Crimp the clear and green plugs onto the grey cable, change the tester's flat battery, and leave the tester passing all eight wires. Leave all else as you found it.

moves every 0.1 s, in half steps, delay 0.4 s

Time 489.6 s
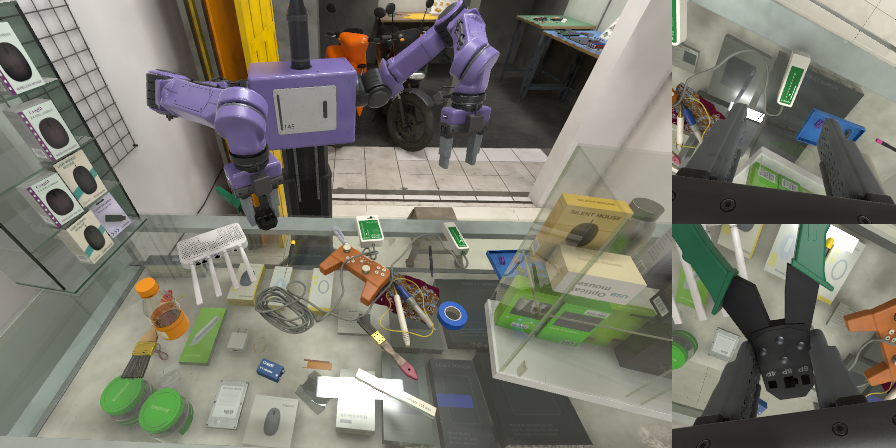C542 R461605371500600500587500550042e403561432 L573598412504598483597500523061e584540505

R489490466499526502500
R496494485498512501500
hold
hold
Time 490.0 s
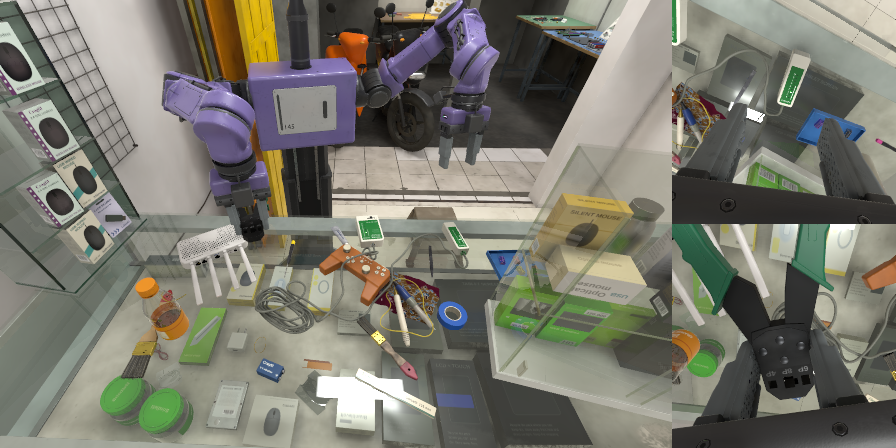C542 R457602360499600501597500523042e416563431 L573598412504598483597500523061e584540505

R497498503502500499500
R499498502
hold
hold
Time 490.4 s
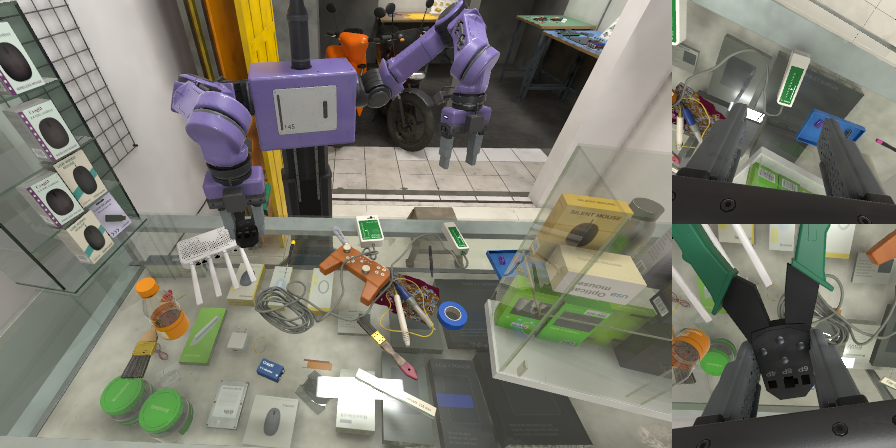C542 R457602357499600500598501518042e419563431 L573598412504598483597500523061e584540505

hold
hold
hold
R499498504
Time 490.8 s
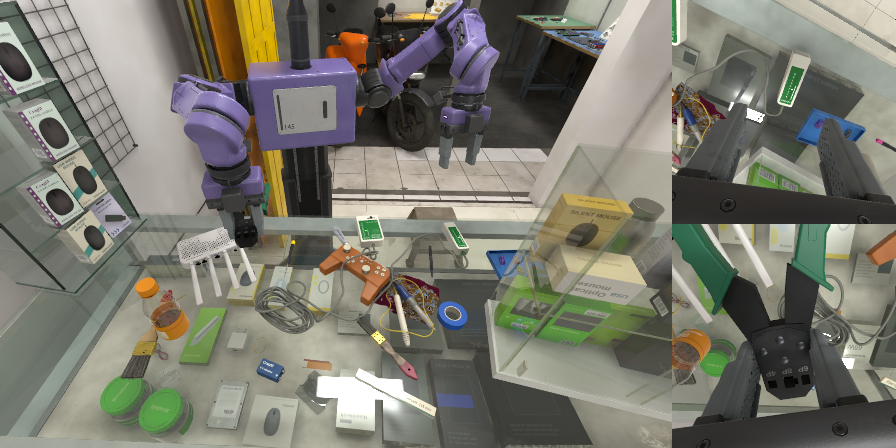C542 R456602357499600500598500518042e419564431 L573598412504598483597500523061e584540505

hold
hold
hold
hold
R499498504 B501500500
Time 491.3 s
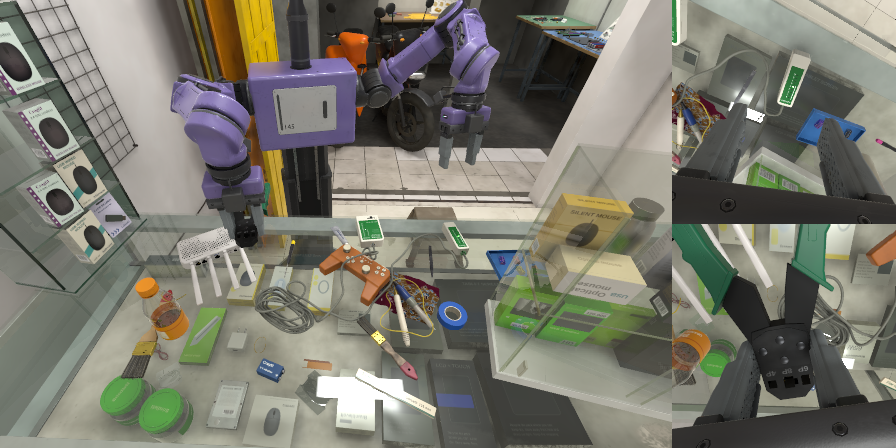C542 R456602358499600500598501518042e419564431 L573598412504598483597500523061e584540505

R498498509 B503500500
R496498516 B506500500
R495498520 B509500500
R494498524e456490505 B511500501
R497498528 L502500499 B513500501
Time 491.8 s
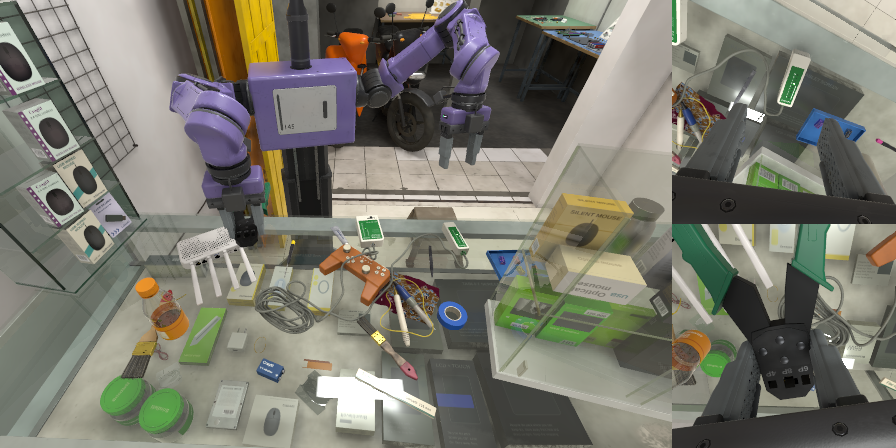C542 R456602358499600500598501518042e418563430 L573598412504598483597500523061e584540504

R498498532 L502500501 B514500501
R497498534 B515500501
R493498537 B515500501
R492498539 B516500501
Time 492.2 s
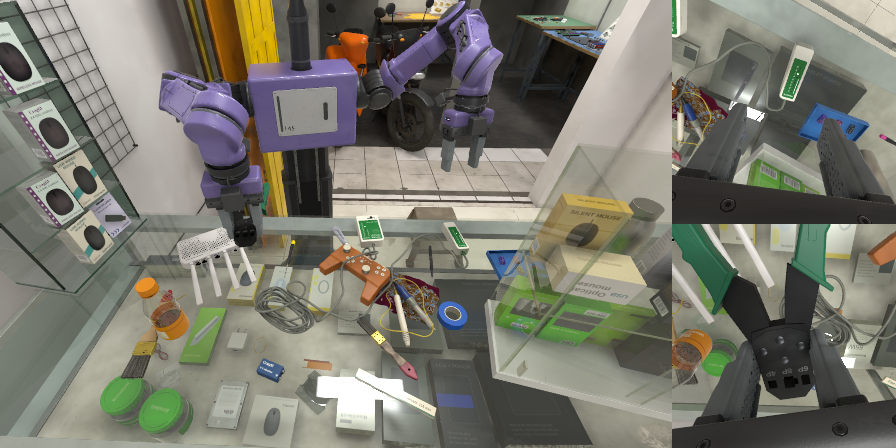C542 R456602357499600500598501518042e411561427 L574598407504598483597500523061e585540500

R491498537 B516500501
R491498536 B515500500
R490498534 L498500499 B514500500
R492496533e469498508 B513500500
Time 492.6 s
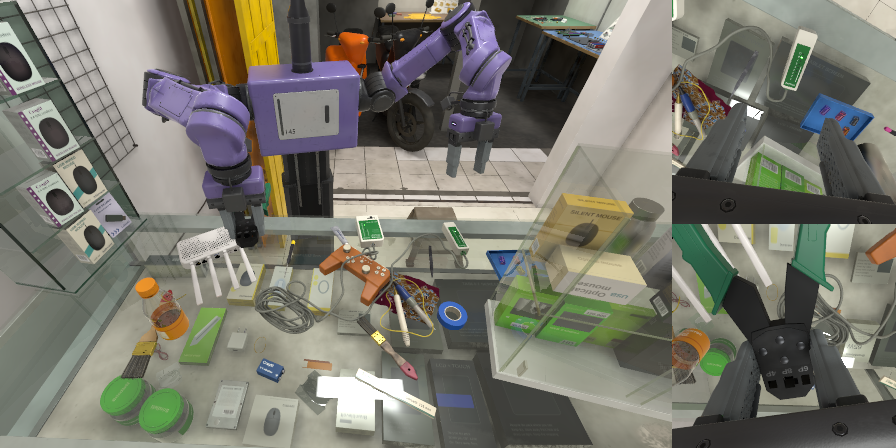C542 R457602357499600500598501518042e404558422 L575598401504598483597500523061e586540494

R495496528 L499498502 B511500500
R495498522 B509500500
R496498518 B507500499
hold
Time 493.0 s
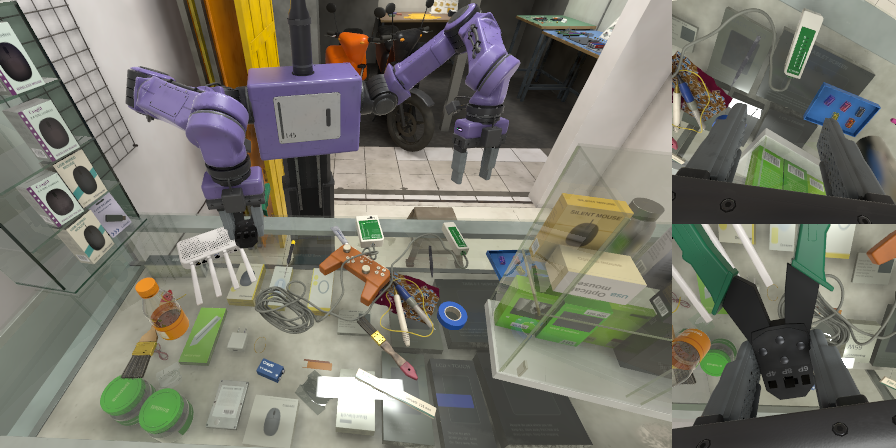C542 R456602357499600500598501518042e401556419 L576598396504598483597500523061e587540489

R498496509
R493496506 B500500501
R491496506502502499500 L502498506 B500500504
R490498503 L508500508500498500500 B500500509
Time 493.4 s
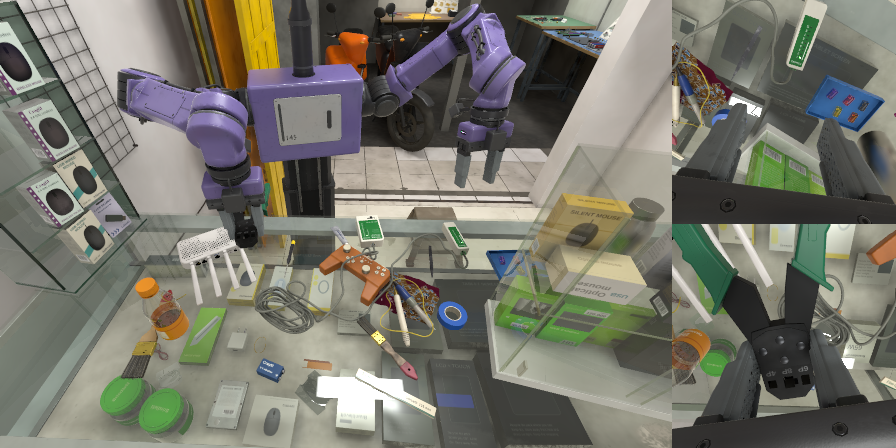C542 R456602357499600500598501518042e397556416 L577598392504598483597500523061e588540485

R490500501502502499500 L513500511500496500500 B500500512
R488498503500502500500 L516500514 B500500515
R481498505500504500500 L514500515500496500500 B500500517
R470496506500506500500 L512498513 B500500520
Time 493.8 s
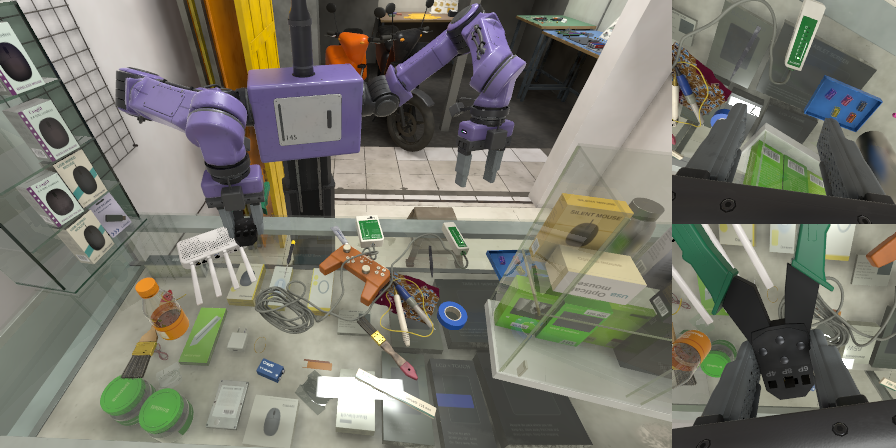C542 R457602358500600501598500519042e397556416 L578598394505598483597500525061e588540487

R462496506501508502500 L509498512 B500500521
R458498505501508502500 L507500511500498500500 B500500522
R454498506502510501500 L506500509 B500500523
R450498505502510499500e457508511 L506500507500498500500 B500500523
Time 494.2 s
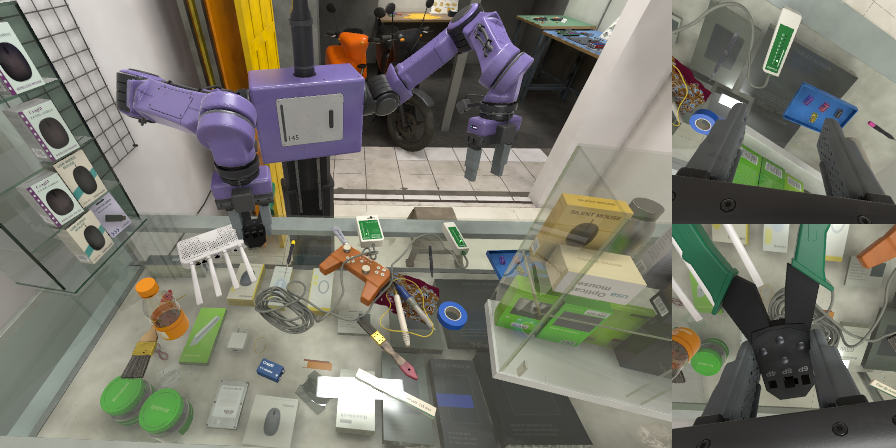C542 R461602357500600500598500521042e398556414 L586598400506598483595500531061e589540492

R450498505502510499500 B500500523
R448498506500510500500 B501500522
R448498506500510500500 B501500521
R450498505502510499500 L497500497 B500500519
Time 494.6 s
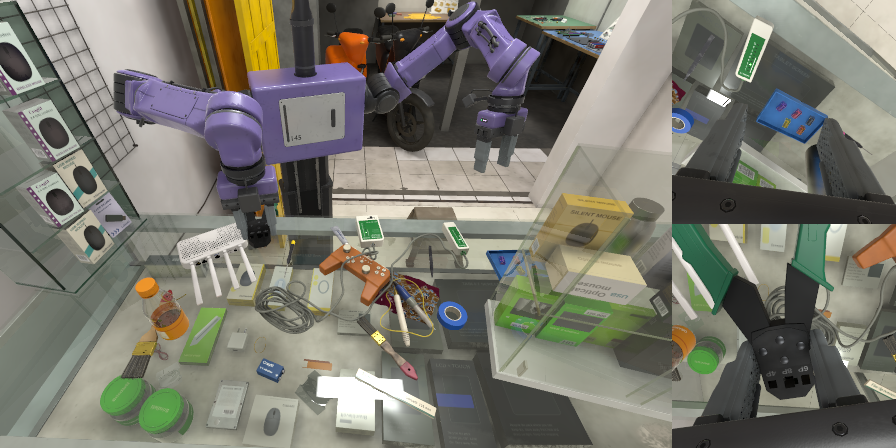C542 R463602357499600500598500522042e398556410 L595598411507598484592500539061e591540504

R452498506502508501500 L495500495 B499500517
R454498506502508501500 L492498494500502500500 B500500515
R458496507501508502500 L492498492 B500500512
R464498503500508500500 L491500488500504500500 B500500508
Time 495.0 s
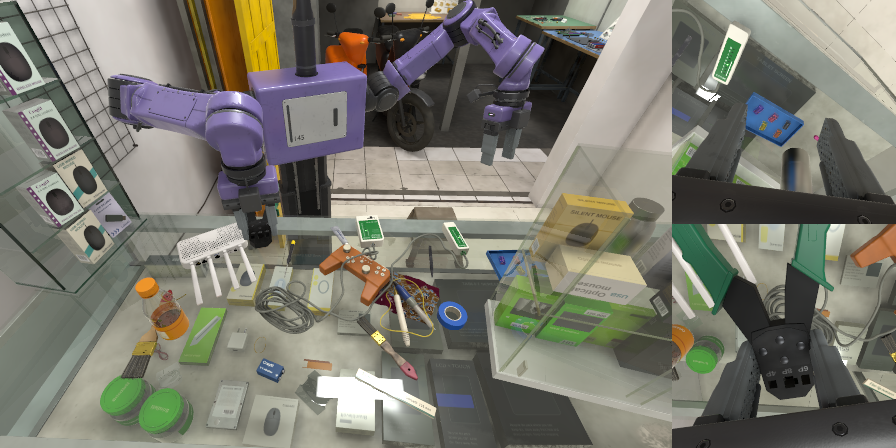C542 R463602357500600500598500522042e397557408 L600598418508598484590500545061e591540511

R469498502 L490500484 B500500505
R474498503502504499500 L490500484500504500500
R480498503 L490500484
R486498504502504499500 L493500487
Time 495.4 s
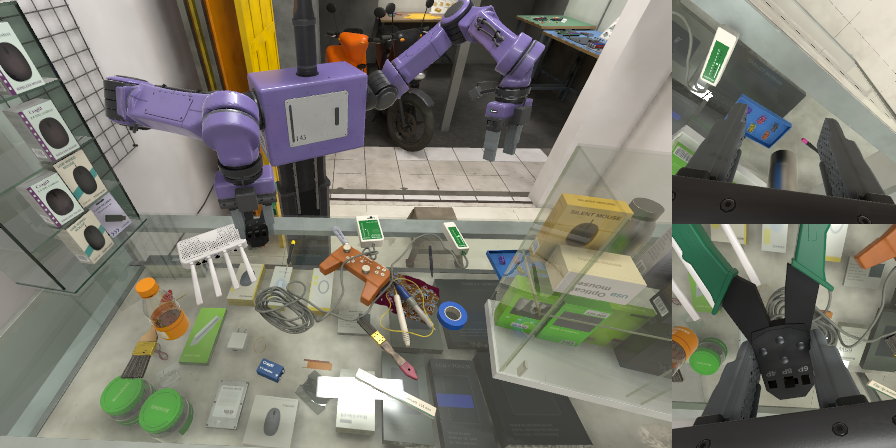C542 R461602358499600500598500521042e395557408 L602598422508598484588500547061e590540514

R490498503e492510500 L494500493500502500500
Re496508499
hold
L500498500
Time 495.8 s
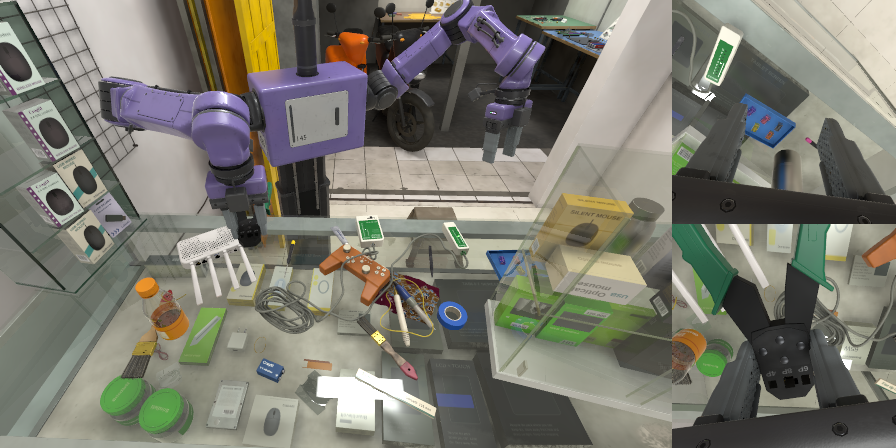C542 R457602358500600501598500519042e392558409 L601598419508598484589500546061e589539512

hold
hold
L501500502
hold
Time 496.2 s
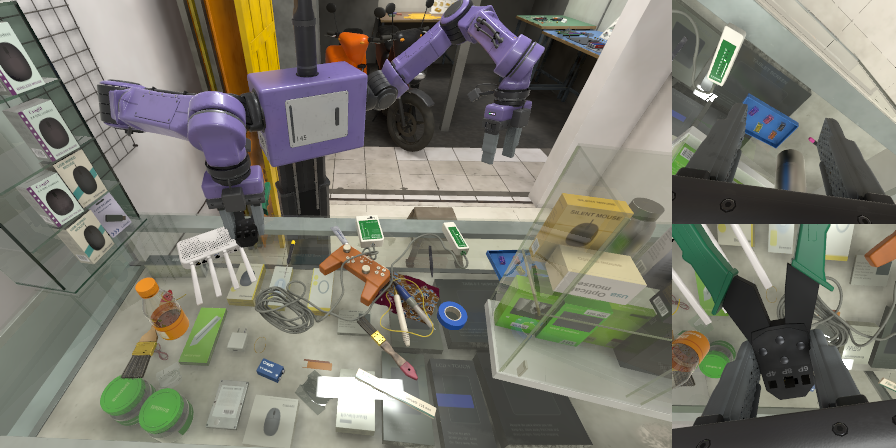C542 R457602358500600501598500518042e391559409 L600598419508598484589500545061e589539511

hold
R467494476500502500500
R435490449500506500500
R409488431500508500500
R403490428500508500500e487516499
R402492435500510500500e487518499
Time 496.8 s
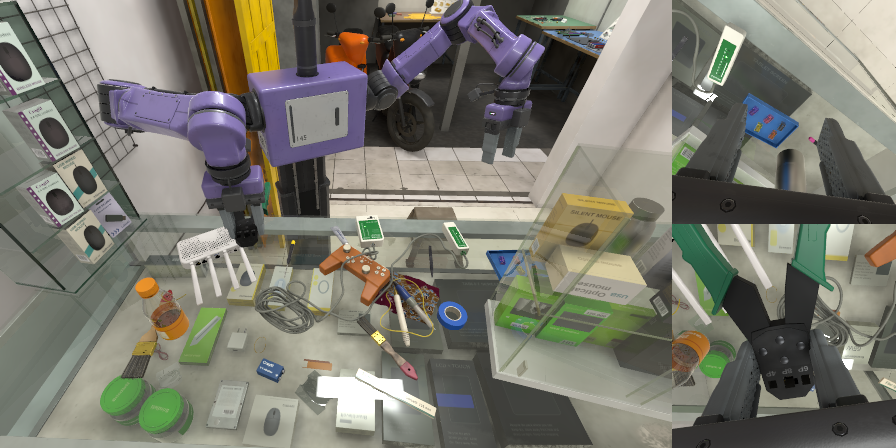C542 R456602358500600501598500518042e391559409 L600598419508598484589500545061e589539511

R402492441500510500500
R401494454501510502500
R397496463501510502500
R395498470501510502500
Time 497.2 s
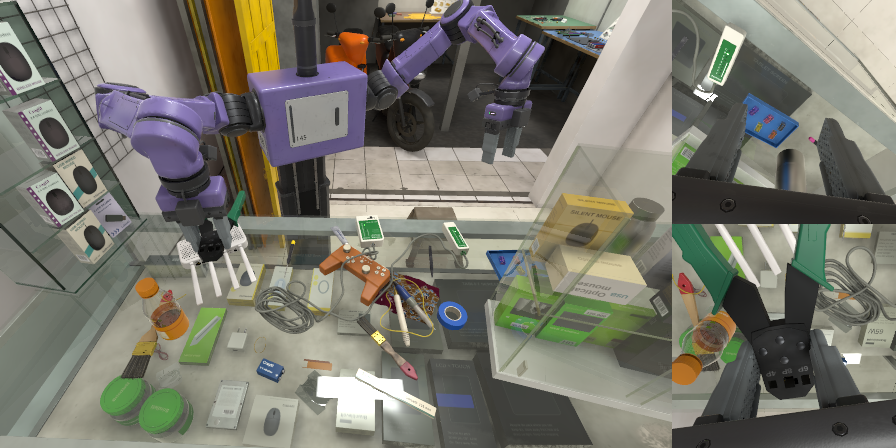C542 R439600344501600501599499513042e388562409 L600598419508598484589500545061e589539511

R393500472500510500500e479518508
R394500474500510500500
R394502474500512500500
R396504476501512502500
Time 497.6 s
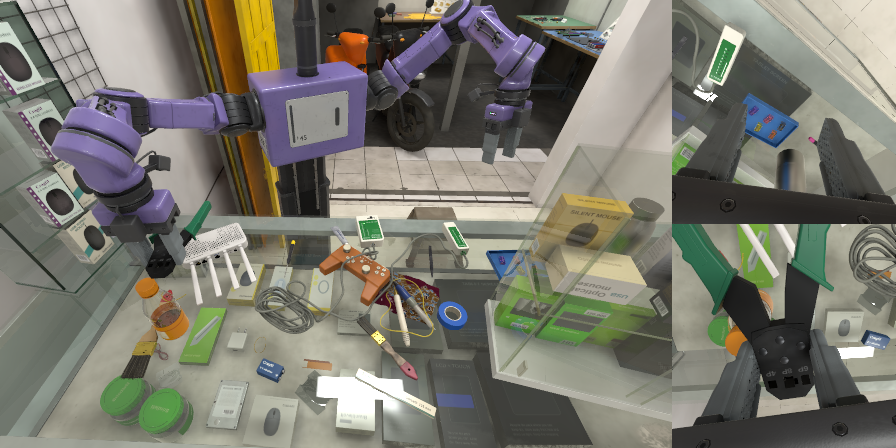C542 R423600337500600501600500508042e386563410 L600598419508598484589500545061e589539511

R399508477501512502500
R401518478501510502500
R403528478500508500500
R406538481501508502500
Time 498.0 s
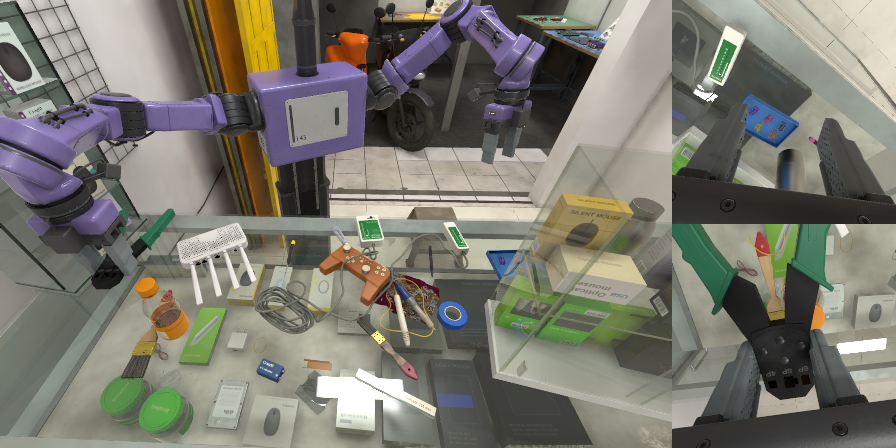C542 R404600332501600500600499501042e383566411 L600598419508598484589500545061e589539511

R412546482501508502500
R424554487501508502500e509532485
R439564489e504536491
R455578495
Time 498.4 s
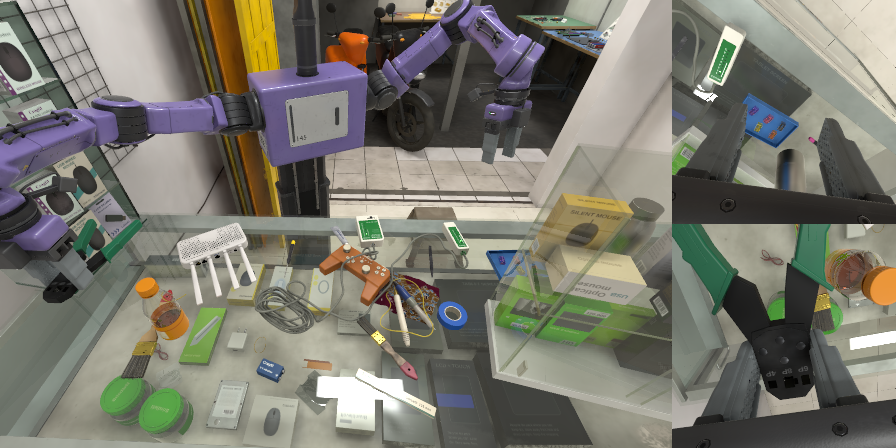C542 R386604328501600501600499495042e383567410 L600598419508598484589500545061e589539511

R467586498
R475592500
R480586501
R488558501
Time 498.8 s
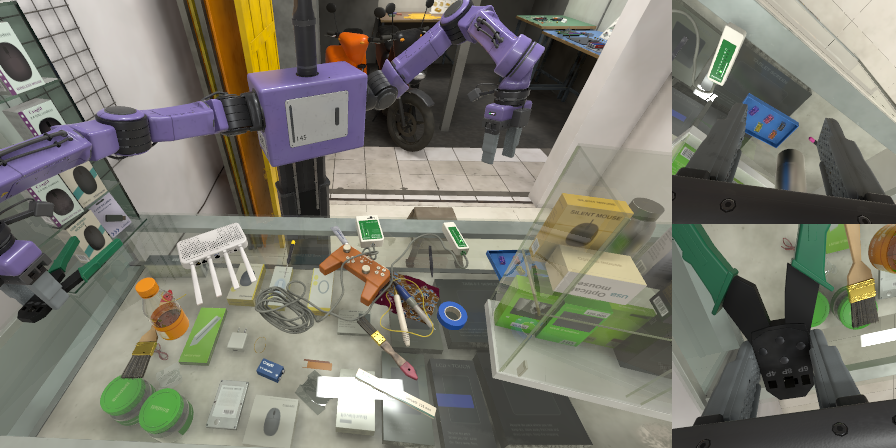C542 R372615325500600501600500491042e384572407 L600598419508598484589500545061e589539511

R495526503
hold
hold
hold
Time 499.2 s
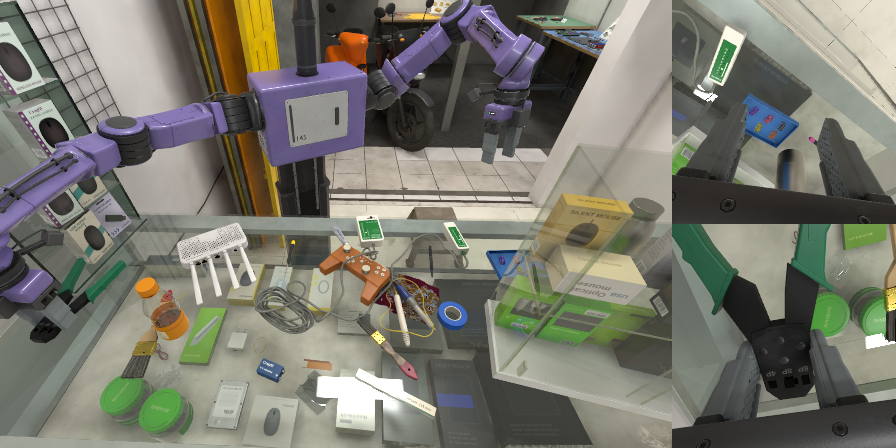C542 R367631325500600501600500491042e382578408 L600598419508598484589500545061e589539511

hold
hold
R502498499
R504498499
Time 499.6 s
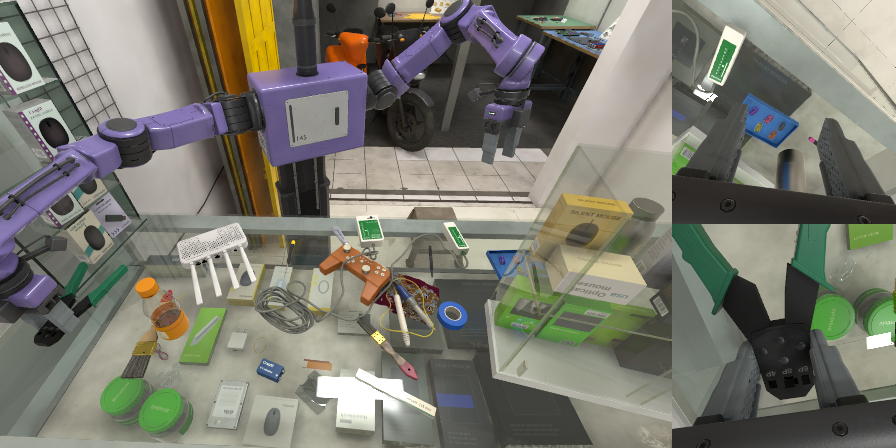C542 R367633325500600500600500491042e381580408 L600598419508598484589500545061e589539511

hold
hold
hold
hold
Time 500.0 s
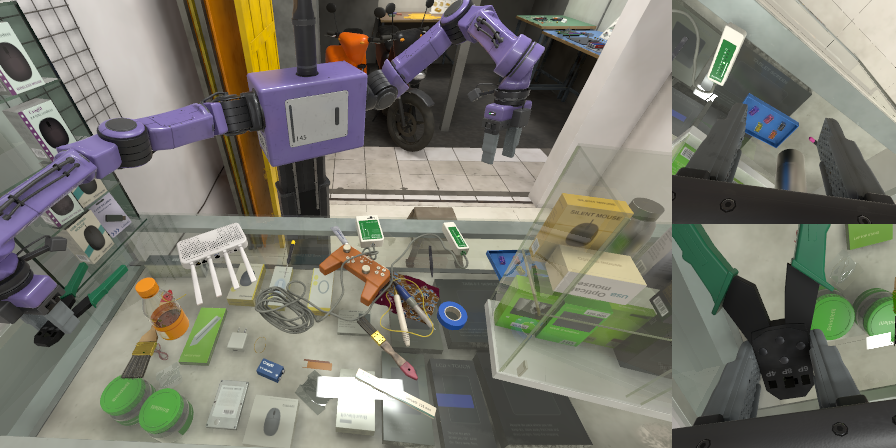C542 R367633325500600501600500491042e381579408 L600598419508598484589500545061e589539511

R498518501
R497540497
R497558495
R498560492
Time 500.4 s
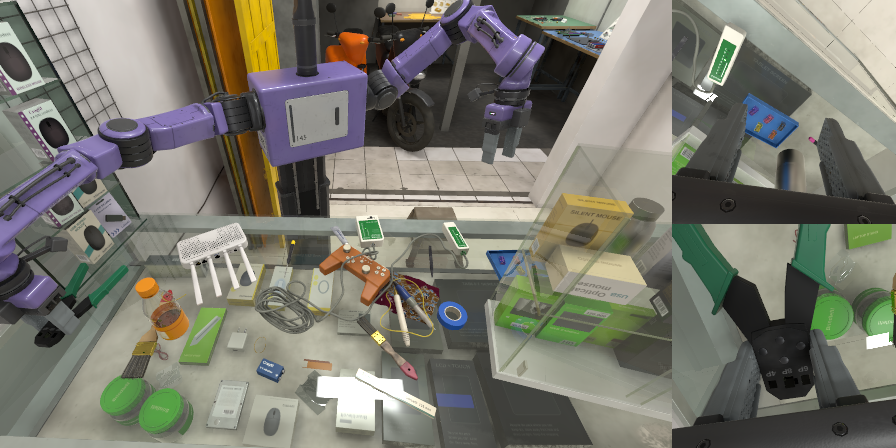C542 R368633325500600500600500491042e382580407 L600598419508598484589500545061e589539511

R498556494
R497548497
R498536499
R500524500
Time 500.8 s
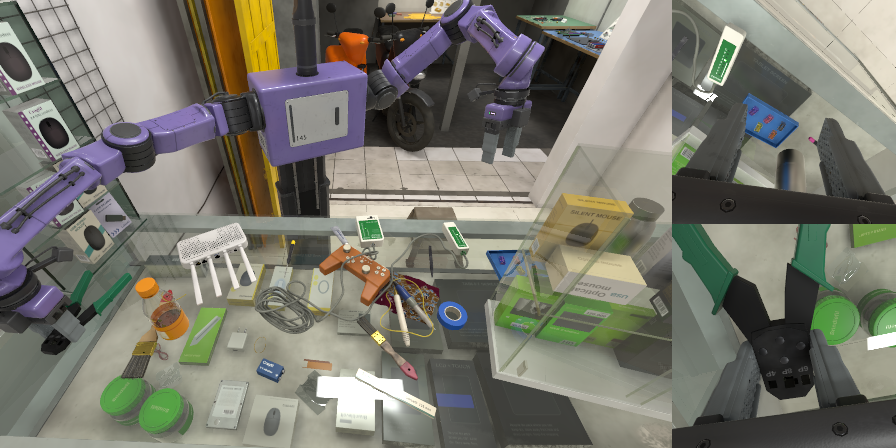C542 R367642324500600501600500491042e384583406 L600598419508598484589500545061e589539511

R501512502
hold
R501500502
hold
